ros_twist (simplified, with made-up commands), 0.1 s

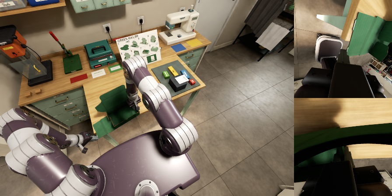R 447 -131 34, 0 0 -100, 15 -99 0, 13. L 346 217 4, 7 -51 -86, 14 -85 51, 0. Base. Camera 3 -29 870, 48 -23 -84, -43 -90 0

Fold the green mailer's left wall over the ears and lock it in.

right_twist: {linear: {x: 0.005, y: 0.003, z: -0.003}, angular: {x: 0.00, y: 0.00, z: 0.00}}
right_gripper: {position: 0.007}
left_twist: {linear: {x: 0.011, y: -0.031, z: 0.086}, angular: {x: 0.00, y: 0.00, z: 0.00}}
left_gripper: {position: 0.000}
cmd_vel: {linear: {x: 0.000, y: 0.000}, angular: {z: 0.00}}
